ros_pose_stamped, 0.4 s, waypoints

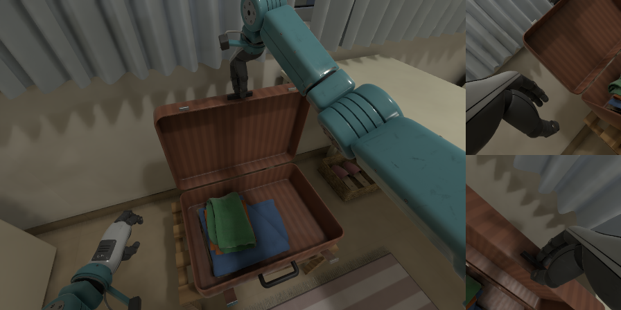R 744 -168 874, -17 -1 -98, 98 7 -18, 20, tips 15 29 125, 21 64 126, 4 65 125. L 492 178 652, 49 -9 -87, -85 17 -50, 42, tips 15 -18 124, 21 -75 126, 4 -75 126. Base. Head -14 47. Camera 239 -19 1163, 66 -17 -73, -24 -97 0
right_pose: {position: {x: 0.7440, y: -0.1683, z: 0.8738}, orientation: {x: -0.677, y: -0.730, z: 0.064, w: 0.060}}
right_gripper: {position: 0.0201}
right_thumb: {thumb_x: 0.0149, thumb_y: 0.0293, thumb_z: 0.1245}
right_index: {index_x: 0.0210, index_y: 0.0642, index_z: 0.1255}
right_middle: {middle_x: 0.0041, middle_y: 0.0646, middle_z: 0.1253}
left_pose: {position: {x: 0.4916, y: 0.1777, z: 0.6520}, orientation: {x: -0.615, y: 0.745, z: -0.199, w: 0.166}}
left_gripper: {position: 0.0417}
left_thumb: {thumb_x: 0.0150, thumb_y: -0.0184, thumb_z: 0.1245}
left_index: {index_x: 0.0208, index_y: -0.0746, index_z: 0.1258}
left_middle: {middle_x: 0.0040, middle_y: -0.0755, middle_z: 0.1257}
base: {forward: 0.0000, left: 0.0000, turn_left: 0.000}
head: {pan: -0.244, tilt: 0.819}

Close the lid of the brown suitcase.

right_pose: {position: {x: 0.7432, y: -0.1689, z: 0.8689}, orientation: {x: -0.677, y: -0.730, z: 0.064, w: 0.060}}
right_gripper: {position: 0.0206}
right_thumb: {thumb_x: 0.0153, thumb_y: 0.0292, thumb_z: 0.1246}
right_index: {index_x: 0.0211, index_y: 0.0643, index_z: 0.1255}
right_middle: {middle_x: 0.0042, middle_y: 0.0652, middle_z: 0.1256}
left_gripper: {position: 0.0418}
left_thumb: {thumb_x: 0.0149, thumb_y: -0.0187, thumb_z: 0.1244}
left_middle: {middle_x: 0.0040, middle_y: -0.0762, middle_z: 0.1257}
base: {forward: 0.0001, left: 0.0000, turn_left: 0.000}
head: {pan: -0.244, tilt: 0.820}
